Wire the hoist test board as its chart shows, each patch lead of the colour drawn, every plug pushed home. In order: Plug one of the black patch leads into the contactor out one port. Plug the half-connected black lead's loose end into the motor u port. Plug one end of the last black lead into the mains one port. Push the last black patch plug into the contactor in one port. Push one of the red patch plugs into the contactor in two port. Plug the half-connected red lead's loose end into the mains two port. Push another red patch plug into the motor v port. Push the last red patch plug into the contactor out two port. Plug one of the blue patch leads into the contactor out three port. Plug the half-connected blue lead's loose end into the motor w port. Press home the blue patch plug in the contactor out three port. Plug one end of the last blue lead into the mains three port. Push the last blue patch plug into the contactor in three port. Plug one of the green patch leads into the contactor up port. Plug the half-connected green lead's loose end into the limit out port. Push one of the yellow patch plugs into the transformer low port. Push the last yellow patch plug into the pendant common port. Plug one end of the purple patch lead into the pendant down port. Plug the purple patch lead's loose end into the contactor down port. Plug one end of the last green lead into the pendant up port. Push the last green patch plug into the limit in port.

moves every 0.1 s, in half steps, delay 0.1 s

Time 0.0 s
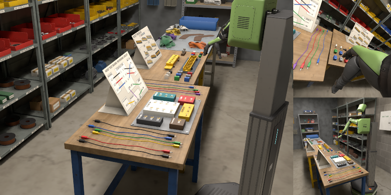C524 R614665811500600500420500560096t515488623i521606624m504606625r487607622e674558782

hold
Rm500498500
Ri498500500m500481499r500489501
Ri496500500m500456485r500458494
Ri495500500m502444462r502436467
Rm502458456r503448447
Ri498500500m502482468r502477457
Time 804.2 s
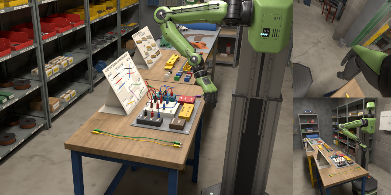C524 R580673619508600499540496409013t515527624i515567625m506543574r490540566e524583683

R500558500e505552510
R501558499e503550508
R504554498e502548504
R506550497e500546500
R504548496e500546500
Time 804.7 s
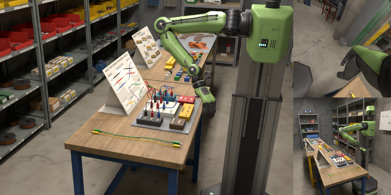C524 R579687620508600498540495409013t515527624i515567625m506543574r490540566e525596684

R504552496e500546500
R504552496e500546500
R504550496e500546500
R504550496e500546500
R504552496e501546501
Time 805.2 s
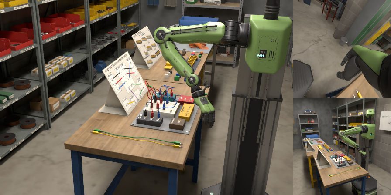C524 R579699619508600498540495409013t515527624i515567625m506543574r490540566e524609684

R506552497e501546501
R506550497e500544500
R506550497e500546500
R504550496e500546500
R504546496e498544496
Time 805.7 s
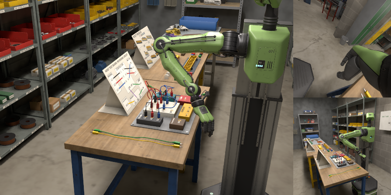C524 R579711620508600498540495409013t515527624i515567625m506543574r490540566e524621684

R503538497e494540489
R503526497e497526492
R501512499
hold
hold
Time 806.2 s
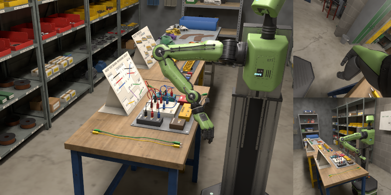C524 R580718619508600499540496409013t515527624i515567625m506543574r490540566e524627683

hold
hold
R499502499501502496500
R498504496502502491500
R495504493502504489500
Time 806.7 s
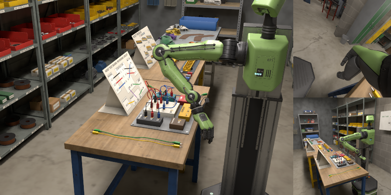C524 R580719619511599500539495408013t515527624i515567625m506543574r490540566e523626682

R495502490502504486500
R494500489502504483500
R492498488503504481500
R492496485503504481500
R492492482503504481500i500501500
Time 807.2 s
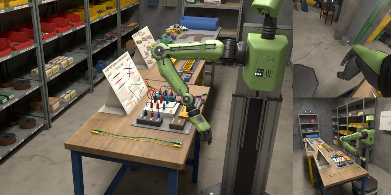C524 R578718616525597501535492407013t515527624i515567625m506543574r490540566e522624677

R492490482502504483500t500505499i500496499r500500499
R489490479503504481500t500501500i500498500
R481490480502504480500t500504499i500497499
R469492480503506479500t500499501i500500501
R458494481504510477500t500503500i500498500
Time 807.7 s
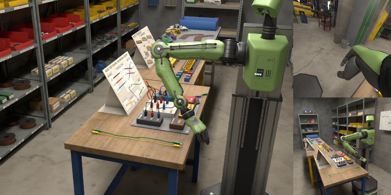C524 R575716611542591503530489405009t515530624i515564625m506543574r490540565e520622673

R448494483504512477500t500499501i500500501r500500501
R438494485504512477500t500499500
R431490489506514476500t500499500
R425488494507514474500
R422484500507514474500i500499500
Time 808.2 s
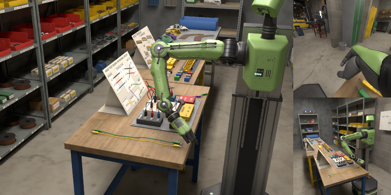C524 R559713607561579501516489402009t515530624i516565626m506543574r490540566e521622674

R418480507507514474500
R419476513507514474500t500501500
R420474520507514474500i500499500
R425474524507514477500
R431478529509514478500
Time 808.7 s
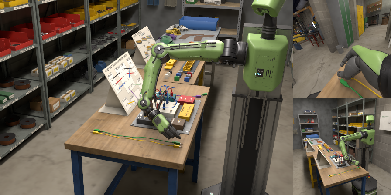C524 R538706611577563496501493400008t515530624i516563626m506543574r490540566e522625677

R442484531507516480500
R458494529506516484500
R472506526505516491500
R485518516506514497500
R496524510504512501500
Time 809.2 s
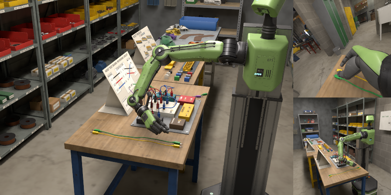C524 R528705617583554488486500401008t515531624i516563626m506543574r490540566e524629681

R503524506503508503500
R506520503502506504500
hold
hold
hold
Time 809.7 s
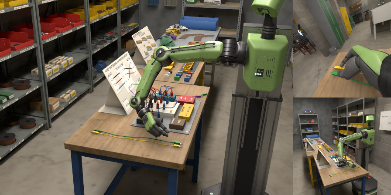C524 R528709618581556485482501402008t515531624i516563626m506543574r490540566e525631683

R504502498500502500500
R508506500499504499500
R511508499500504497500
R511508499500504497500
R514508499499504499500
R514508499497504497500
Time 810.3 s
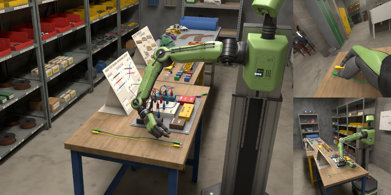C524 R530711618582555482478501402008t515531624i516563626m506543574r490540566e526633685

R515510498498506496500
R517512499500506497500
R517512499500506497500
R518510498500506497500
R517510496499506499500
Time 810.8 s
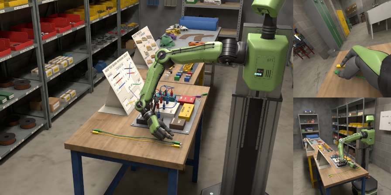C524 R535714617582552477473500404008t515531624i516563626m506543574r490540566e528636689

R515510495499506499500
R512510495500506500500
R511508494
R508506494501502501500
R505504494501502501500
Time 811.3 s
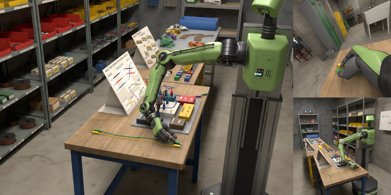C524 R538716616581552474469500405008t515531624i516563626m506543574r490540566e529638690

R505506494502502504500
R505506494
R506506497502500504500
R503506500502500504500
R503506500502500504500
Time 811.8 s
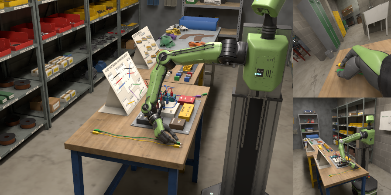C524 R539718615580555474468500405008t515531624i516563626m506543574r490540566e529638691

R503508500502500504500
R503506500502500504500
R500506500502500504500
R500504500502500504500
R501504501
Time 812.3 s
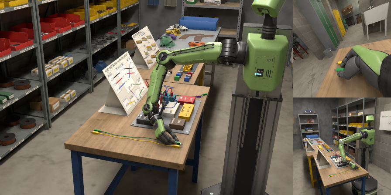C524 R540719615577558474468501405007t515531624i516563626m506543574r490540566e529637691

R501504501500500503500
R499504501500500503500
hold
R500502500
Rt499504500i500495500
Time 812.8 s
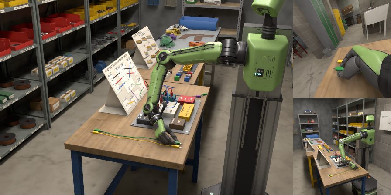C524 R540720615576560474468500405007t516531624i516563626m506543574r490540566e529637691

Rt499505500i500494500
Ri500493500
Rt499505500i501493500
Rt499506498i501492497r500500499
R501502501501500501500t500516495i503483494m500500498r500500497
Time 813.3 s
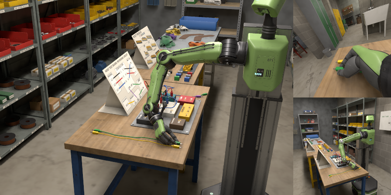C524 R539720615576560474468500405002t516534625i516558627m506543574r490540566e529637691

Rt501525491i504474489m500500497
Rt501527490i504474489m500500497r500500497
R500500500500500500500m500500497r500500497
Rm500500497
R500498500499500499500i503474488m500500497r500500497
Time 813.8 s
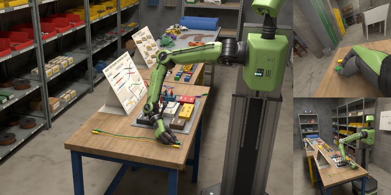C524 R540720615576560475468500405000t517535625i517557627m506544570r490540562e529637691

R499496501498500496500
R499494501498500496500t501523491i503477490m500500497r500501497
R500492500498500493500t501516495i501484494m500500497r500501497
R501490499498500493500t502513496i502486495m500500497
R500490500498500493500m500500497r500501498
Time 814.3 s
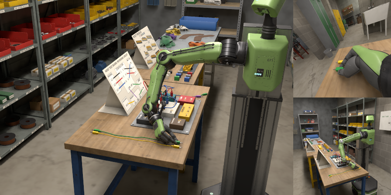C524 R539718615579556474468501405001t515535625i516557626m507544565r490541557e529638691

R500488500497500492500t502514496m500501498
R501488499497500492500r500502499
R504486498497498492500
R504486498497498492500
R503486497497498492500
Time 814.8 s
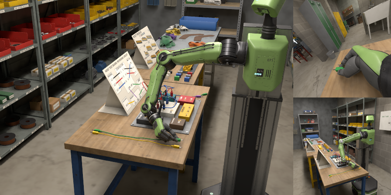C524 R540715615583549473469500405001t515534625i517557627m507545563r490543556e530638691

R503486497497498492500
R504484498497496492500
R504484498497496492500
R504484498497496492500
R506484497498498490500
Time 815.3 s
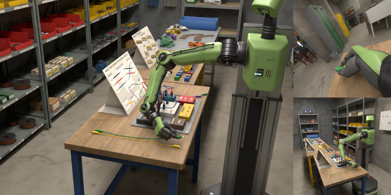C524 R541711614587542474472500404001t515534625i517557627m507545563r490543556e530639690

R506484497498498490500
R506482497497496492500
R504482498497496492500
R504484498497496492500
R504488498498496493500
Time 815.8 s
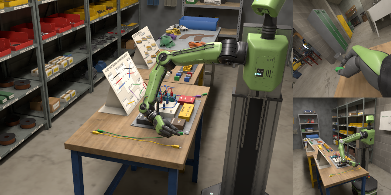C524 R542706614591535476475500403001t515534625i517557627m507545563r490543556e529639690

R504490498
R504492498500498497500
hold
hold
hold
R518510495497502503500
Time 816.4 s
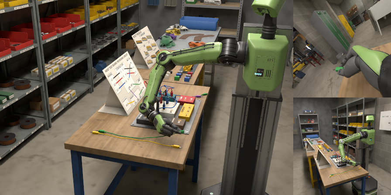C524 R543705614592532477476500403001t515534625i517557627m507545563r490543556e529638689

R538520491495504509500t503514495i501486495
R557526487491506513500
R567526485490508518500t503516495i502485495
R576526485488508519500
R578522485488510522500t502518495i503483494
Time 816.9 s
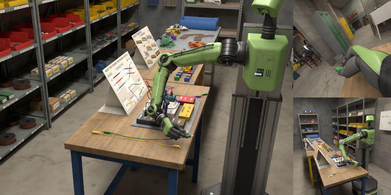C524 R555710611587540470472490405001t516535625i516557627m507545563r490543556e534644695

R576518488490510523500t502519494i503479492
R572512489490508523500t502521492i503477490
R566506492493506523500t503523491i505475489
R561504495493506523500t503525490i505473488
R554502497493506523500
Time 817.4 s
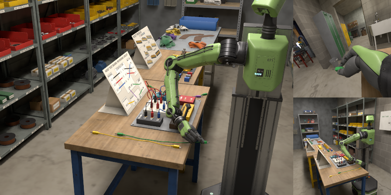C524 R574714607574554460468476408000t515535625i518557627m507545563r490543556e544650704

R550500499493506523500t504523491i504477490m500501499
R544498502494506524500t503516495i503484494
R540498504494504524500t502513496i502486495
R534500507494504524500
R530500508494504524500
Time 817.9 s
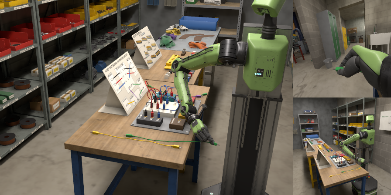C524 R585715607559566453470464412002t515535625i516557627m507546562r490543556e555655712

R526502510497504524500
R523502510497502524500
R519504512497502524500
R515508513497502524500
R512512516497500524500
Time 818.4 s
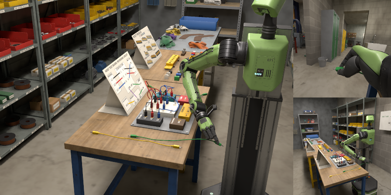C524 R590716610541575449477454414002t515535625i516557627m507546562r490543556e567657719

R511514518499500526500
R508516521499502526500
R507518522497502524500
R506522527497500524500
R504524525500500524500
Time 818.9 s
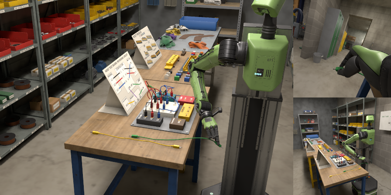C524 R592720615522581446487448416002t515535625i516557627m507546562r490543556e580658724

R503522524501500520500
R503520521501500517500
R502516518499500513500
R502512513499500510500t500514496
R502506507
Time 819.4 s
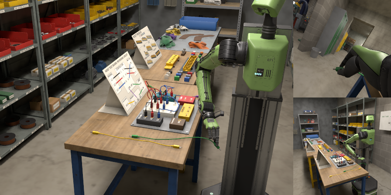C524 R592726621509584446495446416002t515535625i516557627m507546562r490543556e587657727

hold
hold
hold
hold
hold
B497500495
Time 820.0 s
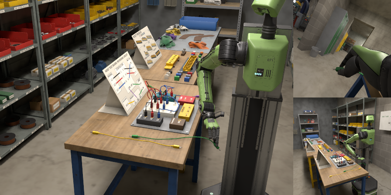C524 R592726622508584446496446416002t514535625i516557627m507546562r490543556e588657727

B489500482
B478501464
B467501448
B461502439
R502500504 B460502436
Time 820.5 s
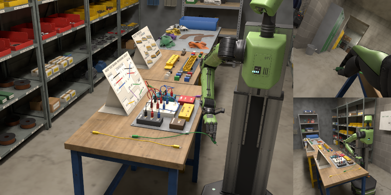C524 R591726642500584446484446417002t514535625i516557627m507546562r490543556e601657747

B464502441
B471501454
B482501472
hold
R498500495
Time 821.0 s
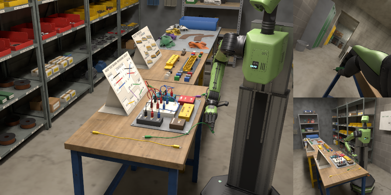C524 R594726663492584446473446420002t514535625i516557627m507546562r490543556e618657764

hold
hold
hold
hold
hold
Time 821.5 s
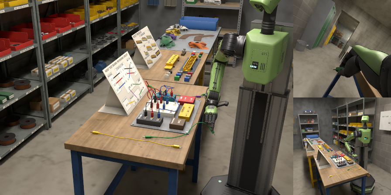C524 R594726662493584446473446420002t514535625i516557627m507546562r490543556e618657764

hold
hold
hold
R500496500
R500488500e500488500
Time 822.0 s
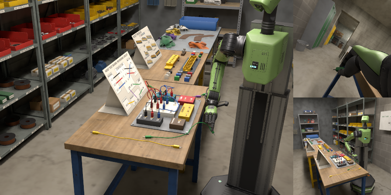C524 R594726662493584446473446420002t514535625i516557627m507546562r490543556e618657764

R500478500e500478500
R500468500e500468500
R500458500e500460500
R500450500e497454501
R500444500e496450503
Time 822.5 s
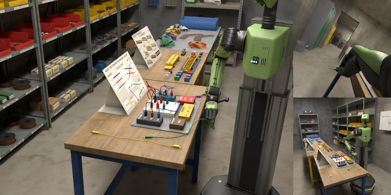C524 R594717661493584446473446420002t514535625i516557627m507546562r490543556e618648764

R500444500e496450503
R497448501e497452501
R496450503e497454501
R496450503e500454500
R498450504e502454501
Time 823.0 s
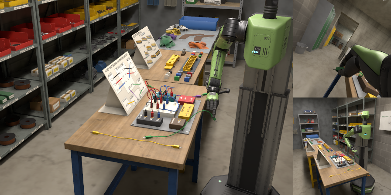C524 R594703661493584446473446420002t514535625i516557627m507546562r490543556e617635764

R496452503e502454501
R496452503e500456500
R497448501e500454500
R497450501e500454500
R496452503e500454500
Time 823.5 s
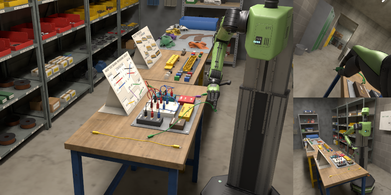C524 R594690661493584446473446420002t514535625i516557627m507546562r490543556e617622764

R498452504e500454500
R498448504t503514495e500452500
R496450503e500454500
R496452503e500454500
R496452503e500456500
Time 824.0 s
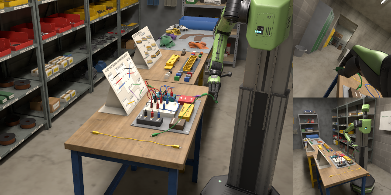C524 R594678661493584446473446420002t515535625i516557626m507546562r490543556e617610764

R497452501e502454501
R497456501e503456499
R499464502e505458498
R499472502e504470497
R500484500e501482498
